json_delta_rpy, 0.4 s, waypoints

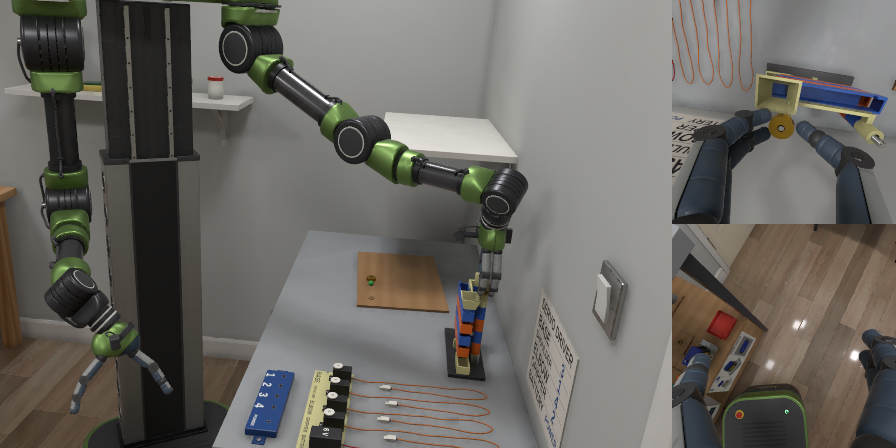R 488 -168 810, 50 0 -87, 0 -100 0, 126, tips 0 -88 137, 12 87 139, -12 87 139. L 622 586 1002, 7 -5 -100, -86 50 -8, 27, tips 0 22 145, 12 -22 146, -12 -22 147. Base. Camera 1577 -265 1556, -84 42 -33, 43 90 5

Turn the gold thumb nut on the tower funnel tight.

{"right": {"position": {"x": 0.3, "y": 0.0, "z": -0.1}, "thumb": {"thumb_x": 0.0, "thumb_y": -0.4, "thumb_z": -0.3}, "index": {"index_x": 0.0, "index_y": 0.2, "index_z": 0.3}, "middle": {"middle_x": 0.0, "middle_y": 0.4, "middle_z": -0.7}}, "left": {"position": {"x": 0.7, "y": 1.3, "z": -0.1}, "rotation": {"roll": 0.0, "pitch": -0.5, "yaw": -16.8}, "grip": 0.04, "thumb": {"thumb_x": 0.0, "thumb_y": -11.4, "thumb_z": -3.6}, "index": {"index_x": 0.0, "index_y": 7.7, "index_z": -2.1}, "middle": {"middle_x": 0.0, "middle_y": 8.8, "middle_z": -2.8}}, "base": {"forward": 0.0, "left": -0.1, "turn_left": 0.0}}
